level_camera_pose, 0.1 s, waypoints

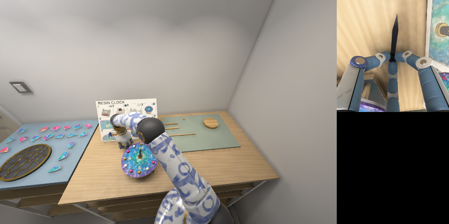R -286 689 458, 0 100 0, 60 0 80, 11, tips 0 -14 147, 11 7 147, -11 7 147. Base. Camera 704, 0 64 77, 100 0 0
R429672364500600500560500580011t500500500i500500500m500500500 B500500500

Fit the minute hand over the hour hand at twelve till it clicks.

R429673364500600500559500580000t500505498i494496497m505496497
